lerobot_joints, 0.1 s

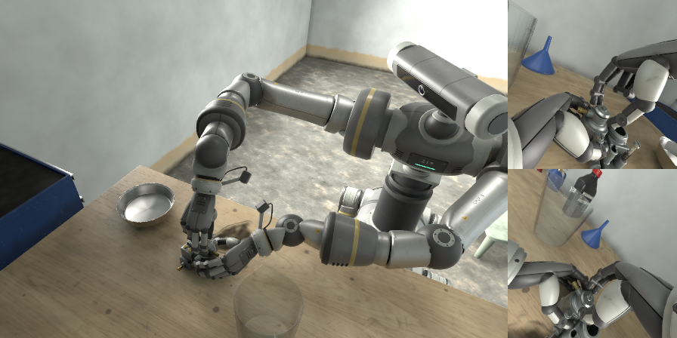R joints -15 108 50 96 97 -50 8, 713 -392 82, 3 0 -100, 97 24 3, 29, tips 13 18 104, 20 60 105, 6 60 105, -8 35 51, -18 34 46. L joints 108 -19 -88 58 9 -35 147, 712 -396 42, 10 -93 -34, -99 -10 -1, 55, tips 13 -13 103, 18 -79 105, 3 -80 104, -10 -70 102, -23 -72 92. Torso joints 120. Camera 1094 -89 669, -70 -35 -62, -46 89 2
{"right_j1.pos": -15.0, "right_j2.pos": 108.0, "right_j3.pos": 49.7, "right_j4.pos": 96.3, "right_j5.pos": 96.5, "right_j6.pos": -50.2, "right_j7.pos": 7.8, "right_grip.pos": 37, "right_thumb_x.pos": 13.1, "right_thumb_y.pos": 18.4, "right_thumb_z.pos": 104.0, "right_index_x.pos": 19.9, "right_index_y.pos": 60.4, "right_index_z.pos": 105.2, "right_middle_x.pos": 5.6, "right_middle_y.pos": 60.4, "right_middle_z.pos": 104.7, "right_ring_x.pos": -8.0, "right_ring_y.pos": 34.9, "right_ring_z.pos": 51.5, "right_little_x.pos": -18.2, "right_little_y.pos": 33.8, "right_little_z.pos": 46.0, "left_j1.pos": 107.7, "left_j2.pos": -19.4, "left_j3.pos": -88.0, "left_j4.pos": 58.5, "left_j5.pos": 8.8, "left_j6.pos": -35.1, "left_j7.pos": 147.2, "left_grip.pos": 68, "left_thumb_x.pos": 12.9, "left_thumb_y.pos": -12.5, "left_thumb_z.pos": 103.4, "left_index_x.pos": 18.0, "left_index_y.pos": -79.4, "left_index_z.pos": 104.6, "left_middle_x.pos": 3.5, "left_middle_y.pos": -80.1, "left_middle_z.pos": 104.4, "left_ring_x.pos": -10.1, "left_ring_y.pos": -69.6, "left_ring_z.pos": 101.8, "left_little_x.pos": -22.7, "left_little_y.pos": -71.9, "left_little_z.pos": 91.7, "t1.pos": 120.1}

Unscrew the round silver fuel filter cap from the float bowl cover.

{"right_j1.pos": -11.2, "right_j2.pos": 110.2, "right_j3.pos": 45.3, "right_j4.pos": 102.1, "right_j5.pos": 78.9, "right_j6.pos": -54.4, "right_j7.pos": 41.2, "right_grip.pos": 37, "right_thumb_x.pos": 13.3, "right_thumb_y.pos": 18.8, "right_thumb_z.pos": 104.1, "right_index_x.pos": 19.9, "right_index_y.pos": 60.9, "right_index_z.pos": 105.2, "right_middle_x.pos": 5.6, "right_middle_y.pos": 60.6, "right_middle_z.pos": 104.6, "right_ring_x.pos": -9.0, "right_ring_y.pos": 35.0, "right_ring_z.pos": 53.1, "right_little_x.pos": -18.1, "right_little_y.pos": 33.8, "right_little_z.pos": 46.2, "left_j1.pos": 107.7, "left_j2.pos": -19.4, "left_j3.pos": -87.9, "left_j4.pos": 58.5, "left_j5.pos": 8.8, "left_j6.pos": -35.1, "left_j7.pos": 147.3, "left_grip.pos": 49, "left_thumb_x.pos": 17.9, "left_thumb_y.pos": -52.5, "left_thumb_z.pos": 90.4, "left_index_x.pos": 17.0, "left_index_y.pos": -47.8, "left_index_z.pos": 101.0, "left_middle_x.pos": 3.8, "left_middle_y.pos": -60.7, "left_middle_z.pos": 101.5, "left_ring_x.pos": -10.1, "left_ring_y.pos": -65.8, "left_ring_z.pos": 101.5, "left_little_x.pos": -22.8, "left_little_y.pos": -71.9, "left_little_z.pos": 91.7, "t1.pos": 120.0}
